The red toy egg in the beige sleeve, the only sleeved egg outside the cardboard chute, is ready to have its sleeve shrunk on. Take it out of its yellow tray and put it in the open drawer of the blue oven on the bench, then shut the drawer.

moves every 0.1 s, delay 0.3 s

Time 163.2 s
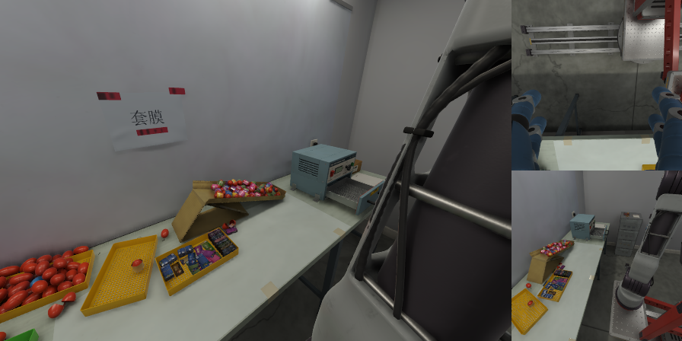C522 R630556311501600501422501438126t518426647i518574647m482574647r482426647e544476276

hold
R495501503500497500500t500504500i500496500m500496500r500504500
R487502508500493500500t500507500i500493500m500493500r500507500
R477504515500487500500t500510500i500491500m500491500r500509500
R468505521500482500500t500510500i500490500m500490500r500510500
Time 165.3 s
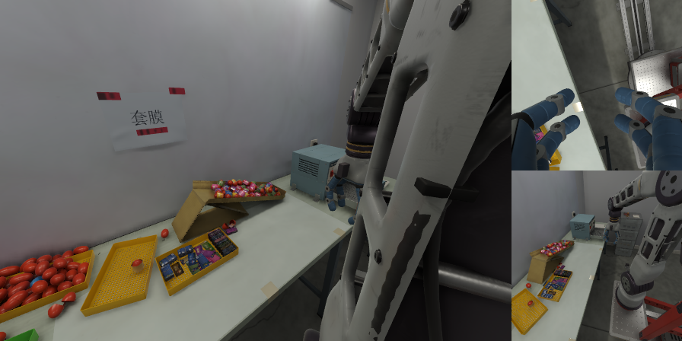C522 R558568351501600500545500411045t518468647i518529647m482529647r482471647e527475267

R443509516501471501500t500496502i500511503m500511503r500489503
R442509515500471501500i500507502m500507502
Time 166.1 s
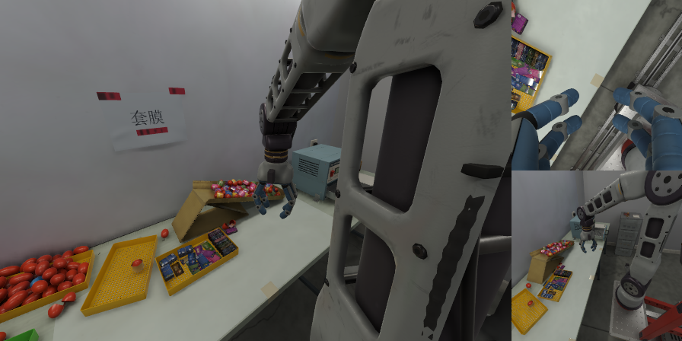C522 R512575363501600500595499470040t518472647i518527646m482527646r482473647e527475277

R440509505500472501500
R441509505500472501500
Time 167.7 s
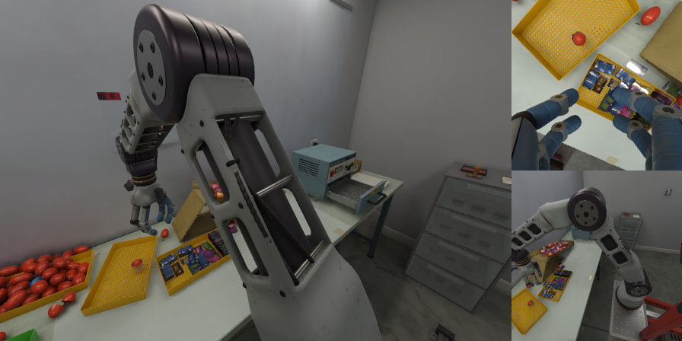C522 R419597370501600500528500596040t518472647i518528646m482528646r482472647e484494311

R471536502500477501500
R477532501500481501500
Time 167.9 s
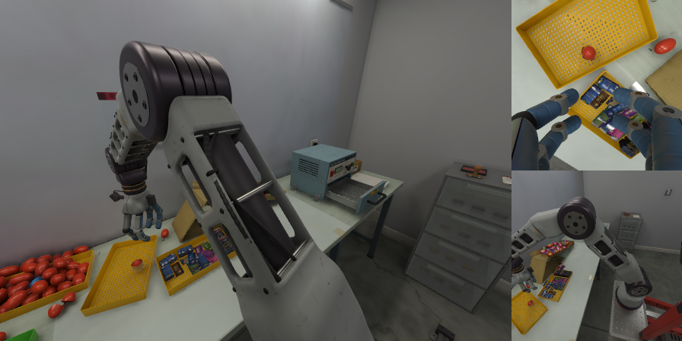C522 R408606370500600500502500600040t518472647i518528646m482528646r482472647e473503316

R484526501500485501500
R489520501500489500500
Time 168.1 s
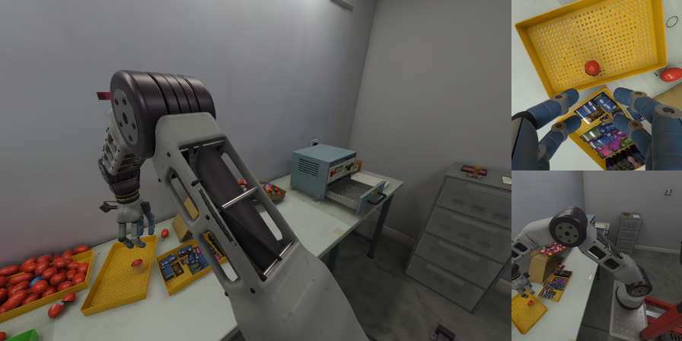C522 R401614371500600500485500599040t518472647i518528646m482528646r482472647e467509318

R493512501500493500500
hold
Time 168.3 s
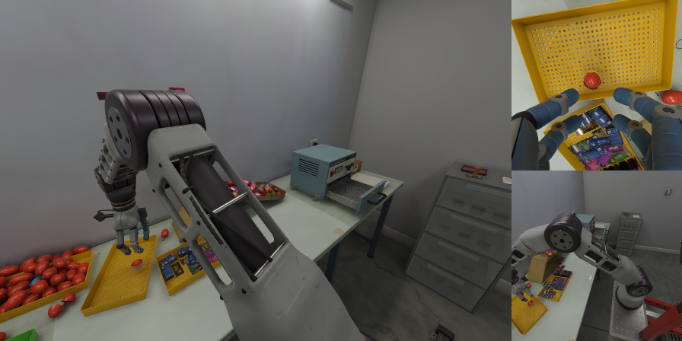C522 R398618371500600500476500597040t518472647i518528646m482528646r482472647e465511319

R499501500
hold
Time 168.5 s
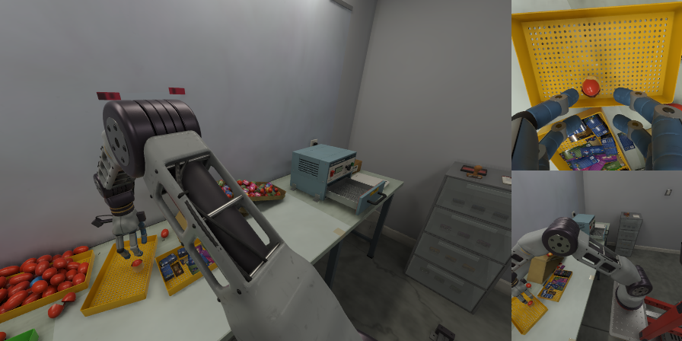C522 R397622371501600500469501595040t518472647i518528646m482528646r482472647e463514320

hold
R500506496
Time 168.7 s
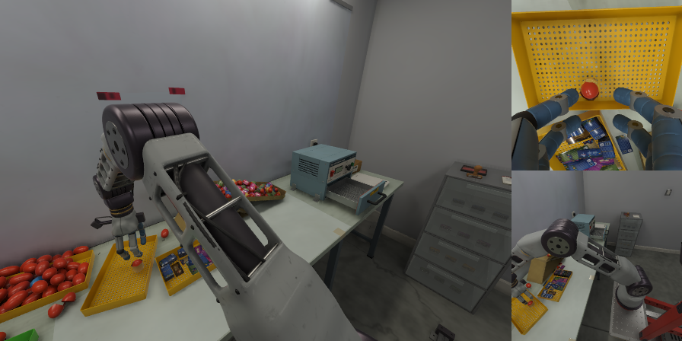C522 R396622371500600500468500595040t518472647i518528646m482528646r482472647e462516321

R500514492
R500523490
R500526492
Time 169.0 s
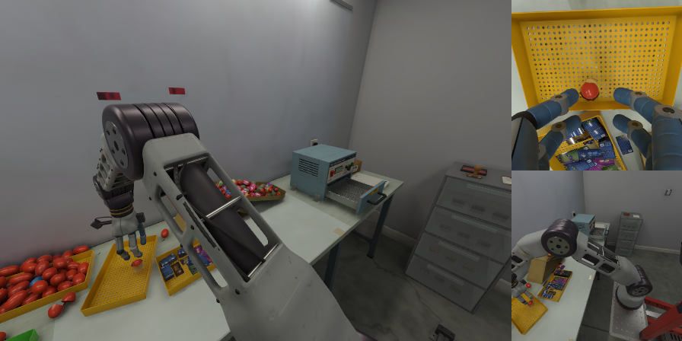C522 R396623371500600500468500595040t518472647i518528646m482528646r482472647e462516321

R500526496
R500522499
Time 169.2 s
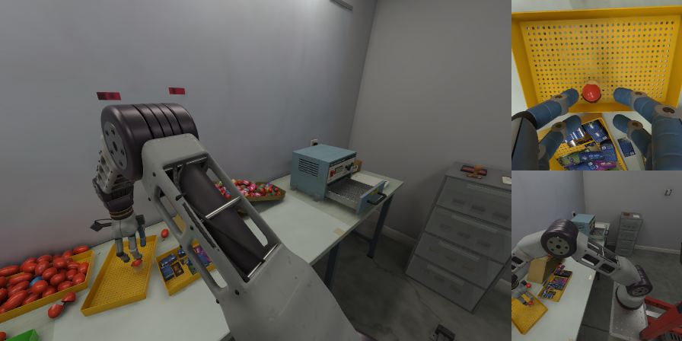C522 R396626369500600500468500595040t518472647i518528646m482528646r482472647e461517320

R500517500
R501511500
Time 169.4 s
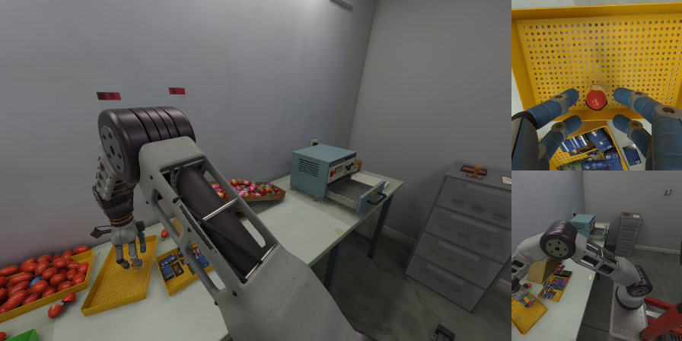C522 R396630368500600500468500595040t518472647i518528646m482528646r482472647e460518320

R501507500
hold
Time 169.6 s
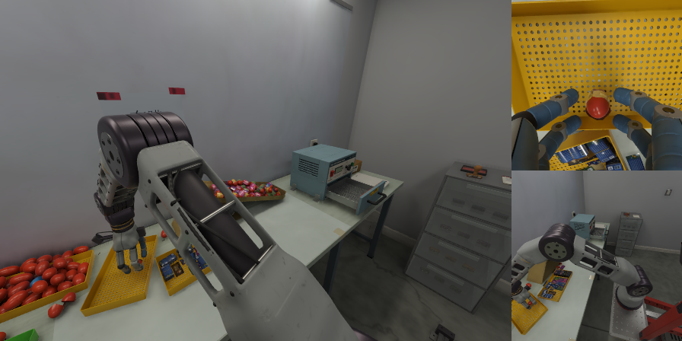C522 R396635368500600500468500595040t518472647i518528646m482528646r482472647e459520321

hold
hold
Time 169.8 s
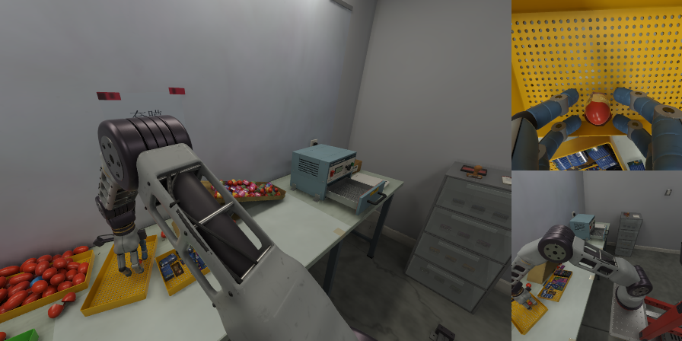C522 R396637367500600500468500595040t518472647i518528646m482528646r482472647e458521322

Rt500504500i500497500m500497500r500504500
Rt500507500i500493500m500493500r500507500
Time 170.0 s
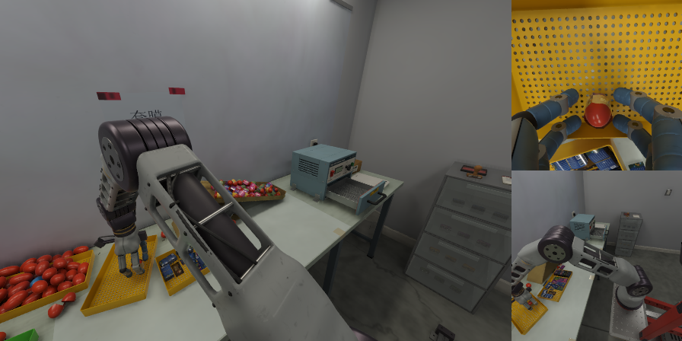C522 R396638368500600500468500595040t518472647i518528646m482528646r482472647e458521322

Rt500510500i500490500m500490500r500510500
Rt500511500i500489500m500489500r500511500
Rt500503499i500496499m500496499r500504499
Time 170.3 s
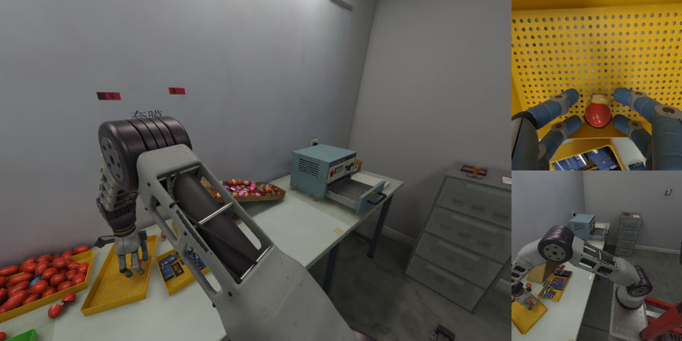C522 R396638368500600500468500595036t518474647i518526646m482526646r482474647e458521322

Rt500506498i500491497m500491497r500509497
Rt500502500i500498500m500498500r500502500
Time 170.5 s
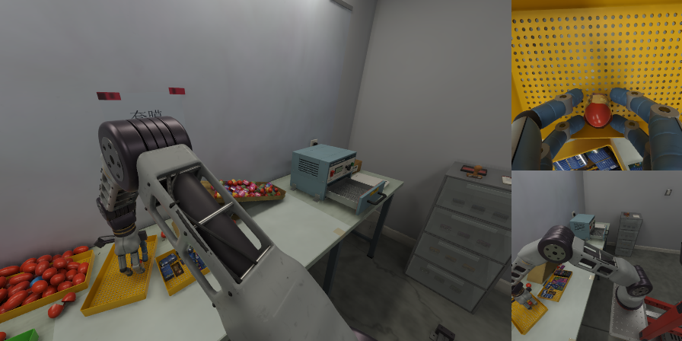C522 R396638368500600500468500595024t518481647i518520647m482520647r482480647e458521322

Rt500499500i500501500m500501500r500500501
Rt500502499i500496499m500497499r500504499
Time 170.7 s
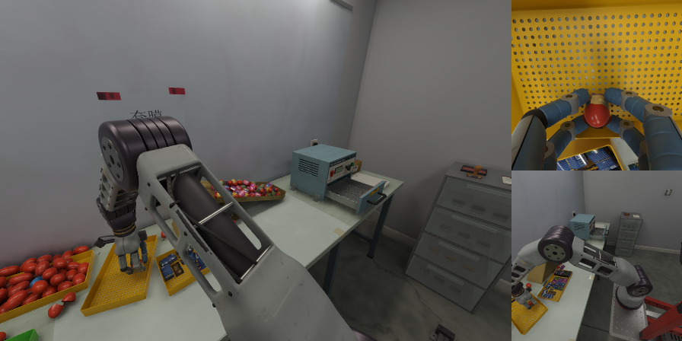C522 R396638368500600500468500595016t518484647i518516646m482516646r482484647e458521322

Rt500506497i500491496m500491496r500509496
Rt500507497i500489496m500489496r500511495
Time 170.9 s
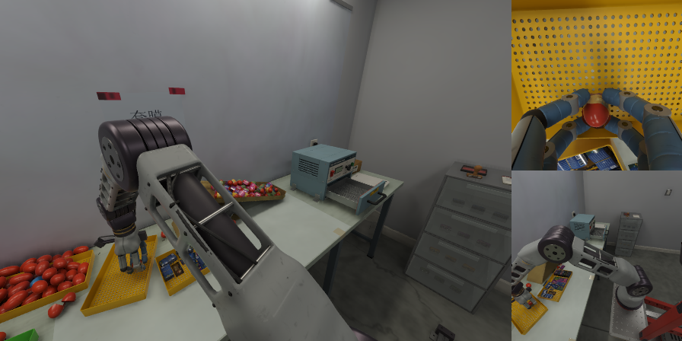C522 R396638368500600500468500595013t518486646i518514645m482514645r482486646e458521322

Rm500491497
hold
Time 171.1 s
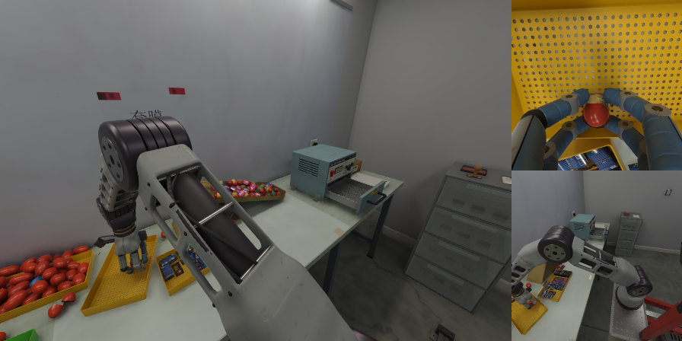C522 R396638368500600500468500595014t518485646i518515646m482515645r482485646e458521322

Ri500492497r500509497
hold
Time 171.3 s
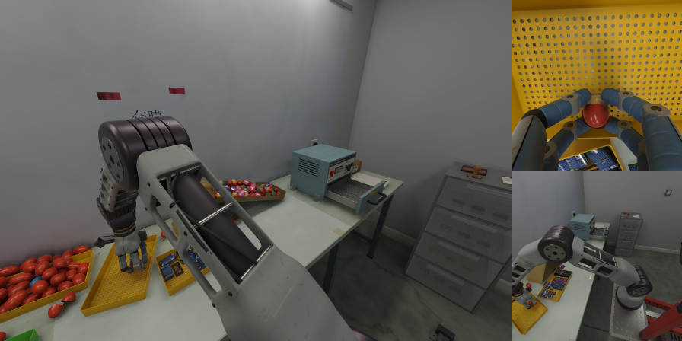C522 R396638368500600500468500595010t519487645i518513645m482513645r482487645e458521322

R500498500
R500492500
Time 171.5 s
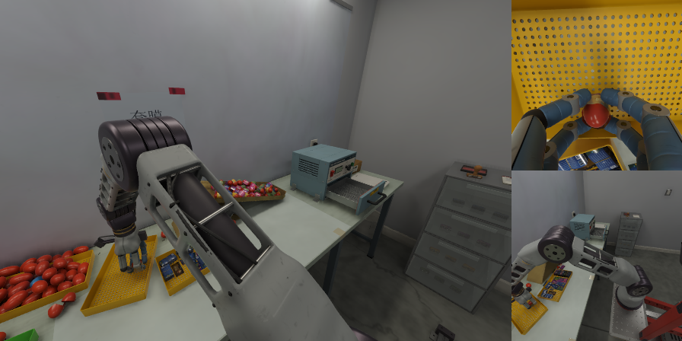C522 R396638368500600500468500595010t519487645i518513645m482512645r482487645e458521322

R500482500
R502471499501497501500
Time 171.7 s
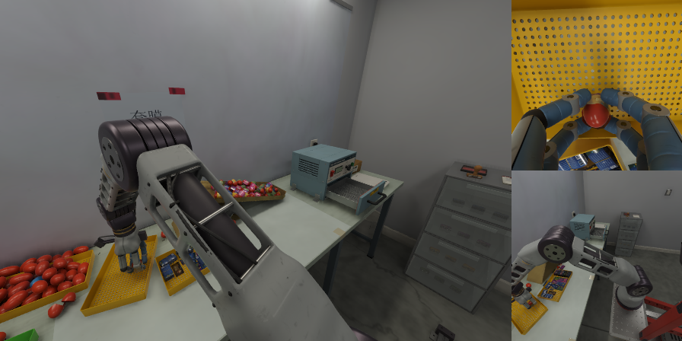C522 R396638368500600500468500595010t519487645i518513645m482512645r482487645e458521322

R506461496501493500500
R516455490500487500500
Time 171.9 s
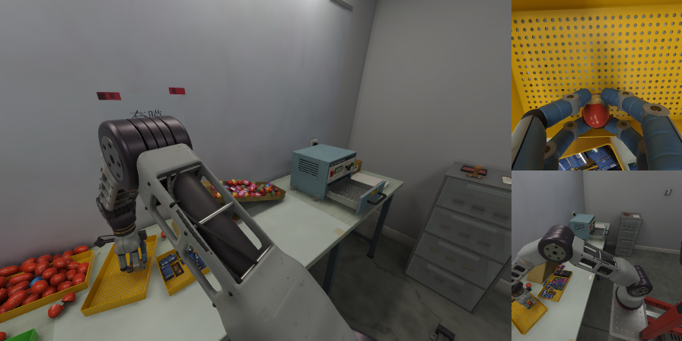C522 R396637368500600500468500595010t519487645i518513645m482513645r482487645e458520322

R525455484500484500500
R534457478500482500500
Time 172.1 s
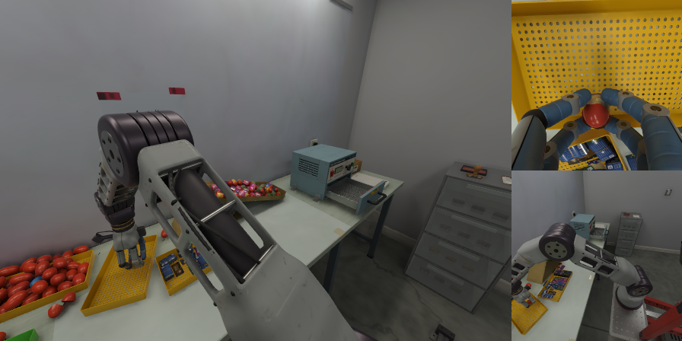C522 R397630367499600500466499594010t519487645i518513645m482513645r482487645e462515319

R537460476499482500500
R541463477499482499500
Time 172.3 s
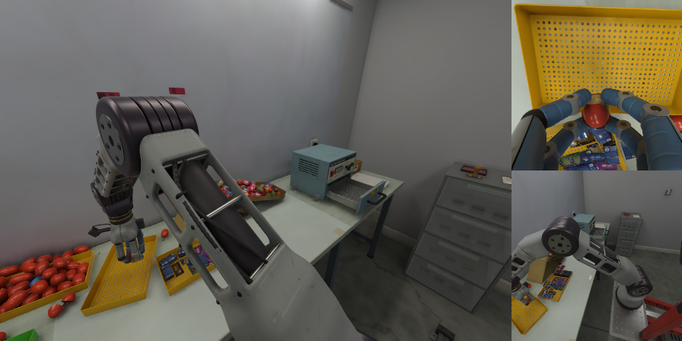C522 R399623366500600501460499592010t519487645i518513645m482513645r482487645e464511317

R544465481499482499500
R549469486500481499500
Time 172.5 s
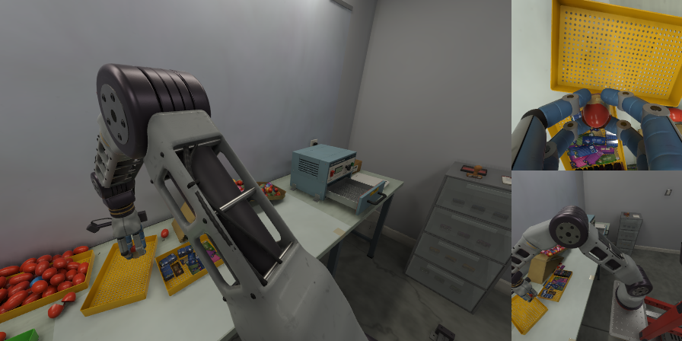C522 R407612360499600501446499584010t519487645i518513645m482513645r482487645e474499310

R553474493499480500500
R556481501499480500500
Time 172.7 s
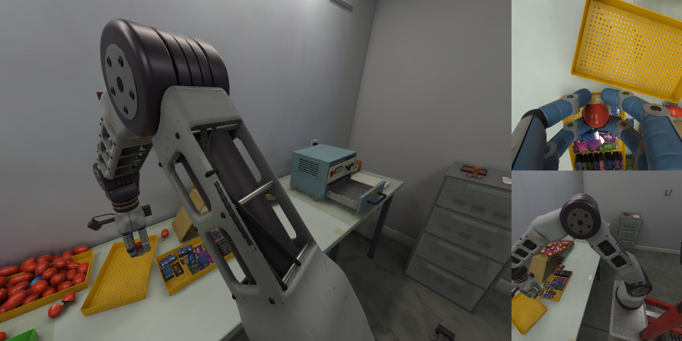C522 R416605356499600501436499577010t519487645i518513645m482513645r482487645e482492305

R556487509499480499500
R557493515500481499500
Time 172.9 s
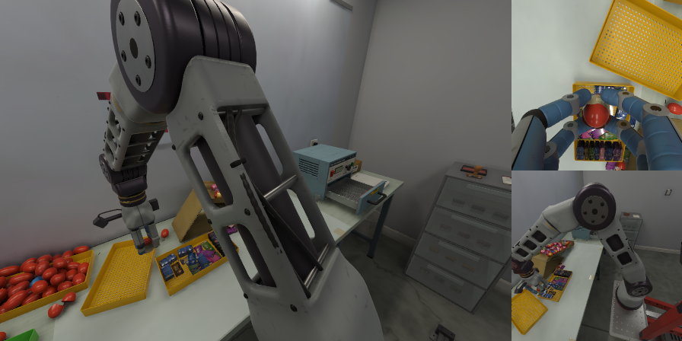C522 R426599353499600501426499567010t519487645i518513645m482513645r482487645e491487301

R556497519500482499500
R556500521500483499500
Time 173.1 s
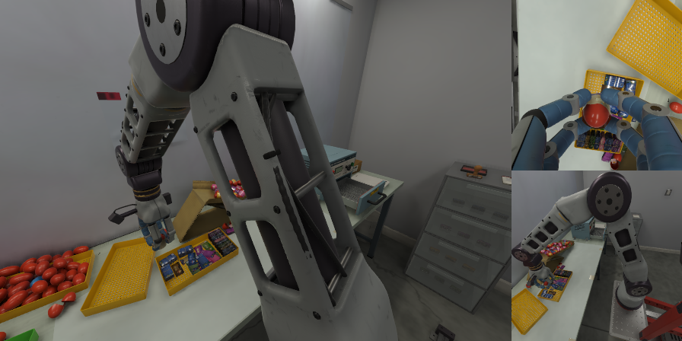C522 R434596354498600500419499559010t519487645i518513645m482513645r482487645e495485299

R556500522500483499500
R556500522500483500500
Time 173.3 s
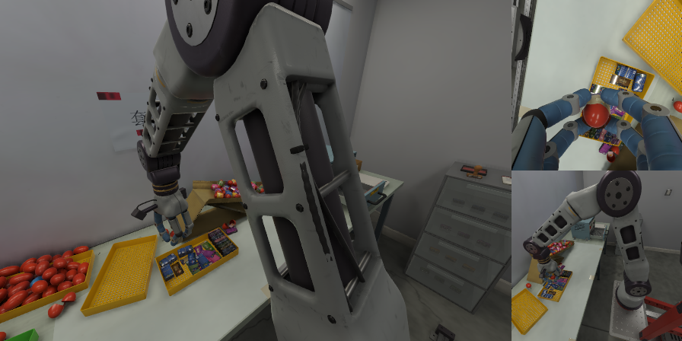C522 R445594356499600500412499548010t519487645i518513645m482513645r482487645e501482298

R556500521500482500500
R556500521500482499500
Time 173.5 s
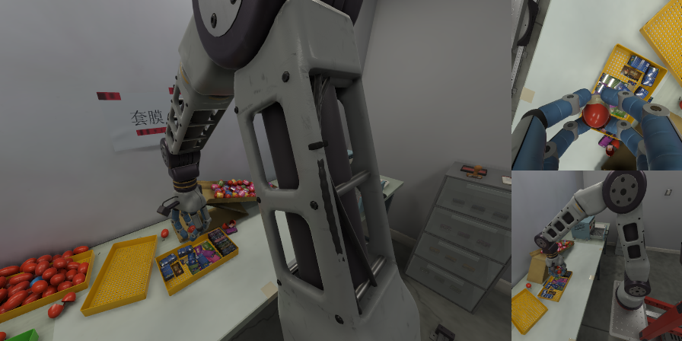C522 R460594362499600500406499534010t519487645i518513645m482513645r482487645e509481298

R556500521500482499500
R556500522500483499500
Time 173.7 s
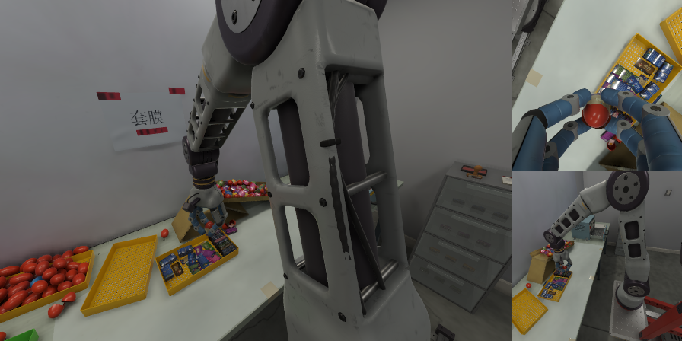C522 R471594366499600500403499523010t519487645i518513645m482513645r482487645e513480298

R556500522500483500500
R555500522500483499500
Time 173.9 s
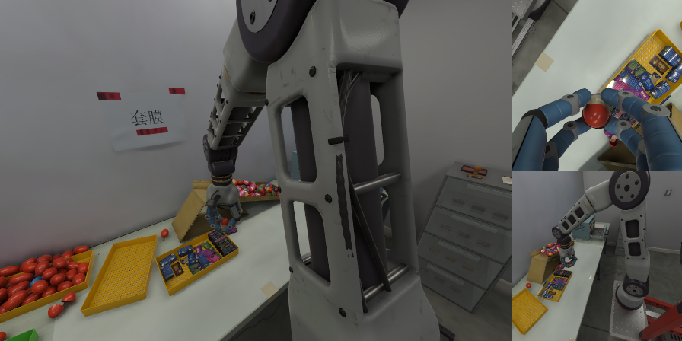C522 R479594369499600500401499513010t519487645i518513645m482513645r482487645e514480298

R555501522500482499500
R555500521500482499500
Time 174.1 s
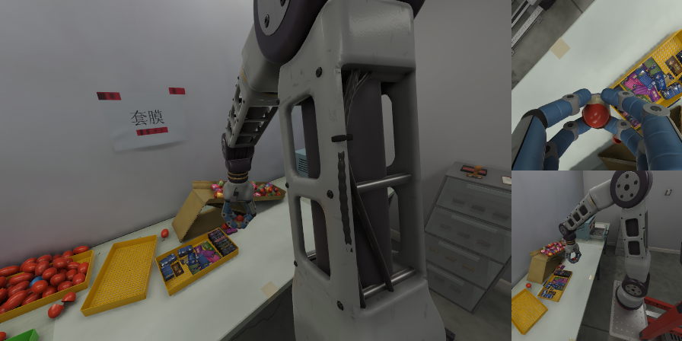C522 R491594374499600499400499501010t519487645i518513645m482513645r482487645e518480300

R556500521500482500500
R556500521500483500500
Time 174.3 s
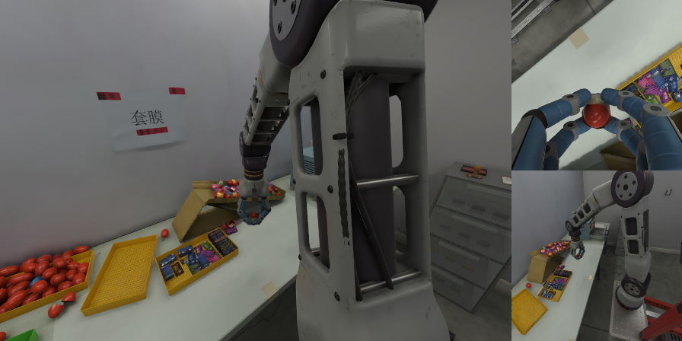C522 R502594378499600499401499489010t519487645i518513645m482513645r482487645e521480301

R556500522501483500500
R553500521501483499500
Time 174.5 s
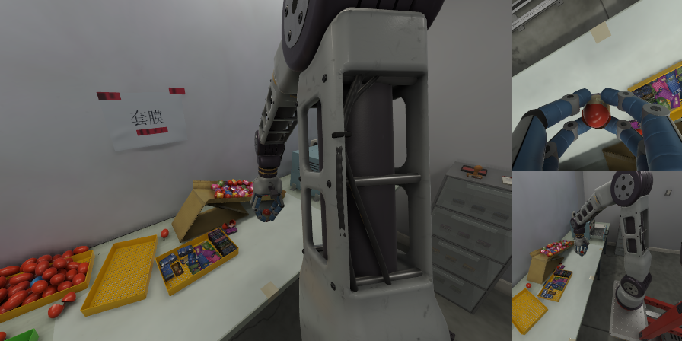C522 R513594382499600499403499477010t519487645i518513645m482513645r482487645e524481304

R549500519500484499500
R542500516500487499500
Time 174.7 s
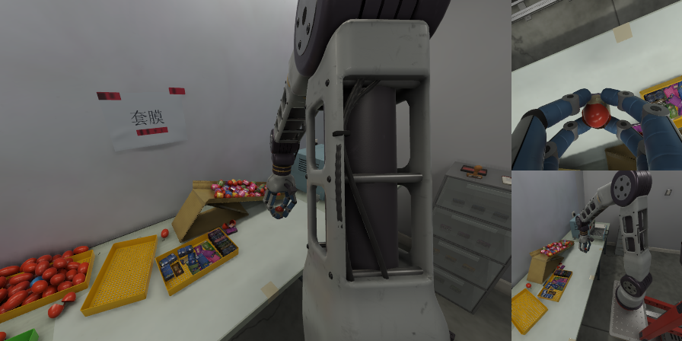C522 R525594387499600499406498465010t519487645i518513645m482513645r482487645e527482307

R536500514501489500500
R527500511501491500500
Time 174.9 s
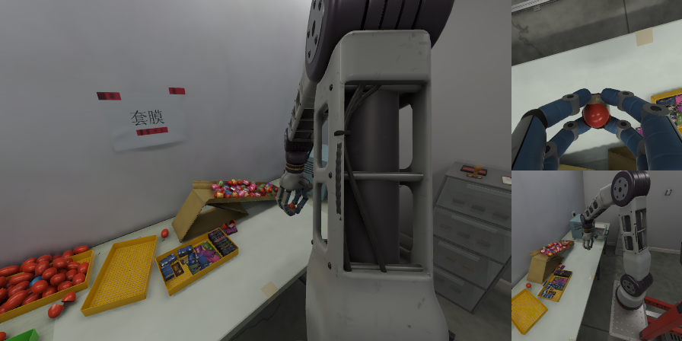C522 R536594391499600499411499454010t519487645i518513645m482513645r482487645e531483310

R521500508500493499500
R511500504
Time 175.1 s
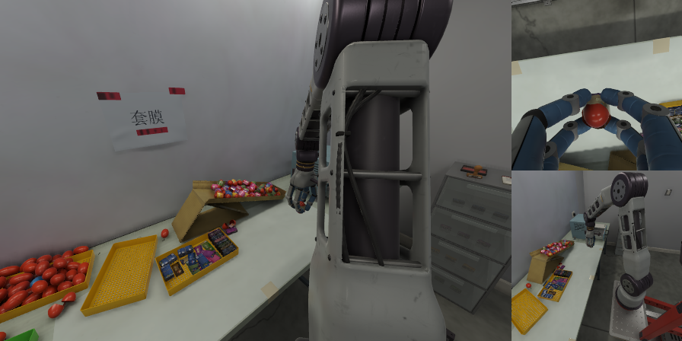C522 R545594394499600499416499446010t519487645i518513645m482513645r482487645e534485314

R504500502
hold
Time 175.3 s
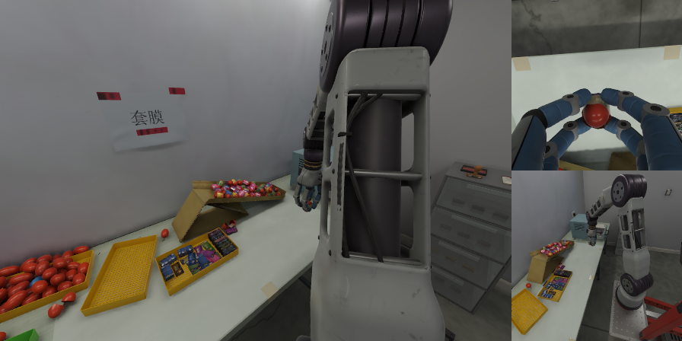C522 R551594397499600500420499440010t519487645i518513645m482513645r482487645e536486316

hold
R500500500 B500498500
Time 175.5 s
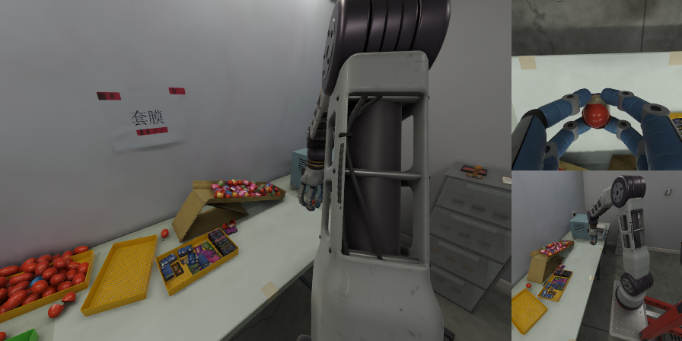C522 R554594398500600499422499438010t519487645i518513645m482513645r482487645e537487317

B500493500
B500484500
B500475500
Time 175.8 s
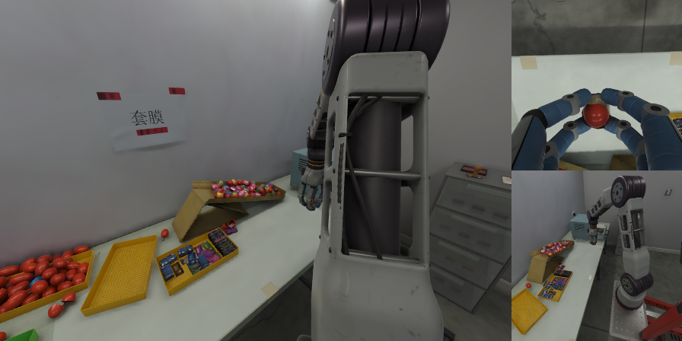C522 R553594398500600499422500438010t519487645i518513645m482513645r482487645e537487317

B500466500
B500458500
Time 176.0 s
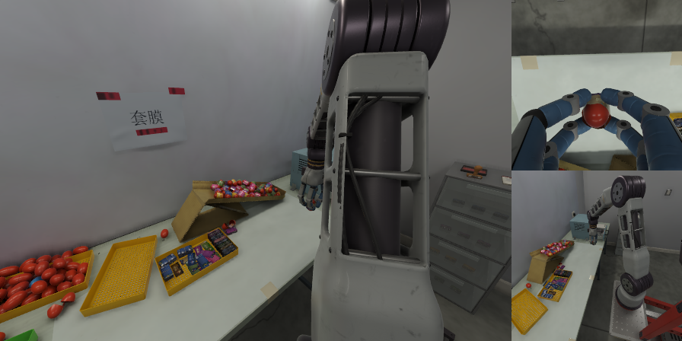C522 R554594398500600499422500438010t519487645i518513645m482513645r482487645e538487317

B500451500
B500445500
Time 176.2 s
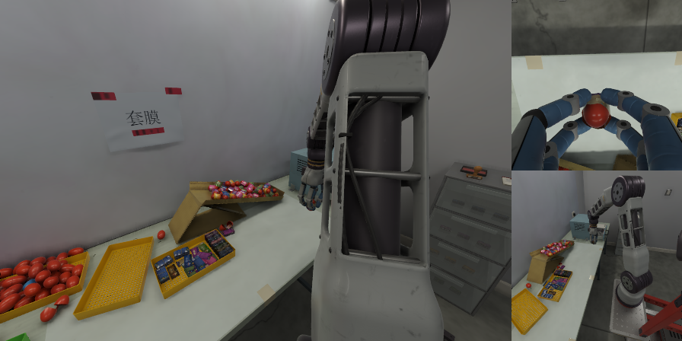C522 R554594398500600499422500438010t519487645i518513645m482513645r482487645e537487317

Rm501491496r501508497 B500439501
B500434501
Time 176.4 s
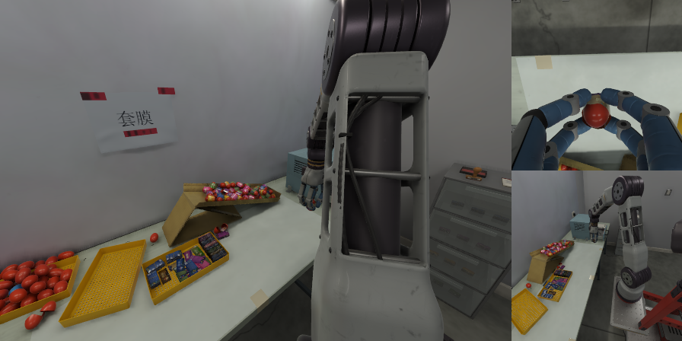C522 R554594398500600499422500438010t519487645i518513645m482513645r482487645e537487317

B500429500
B500426500
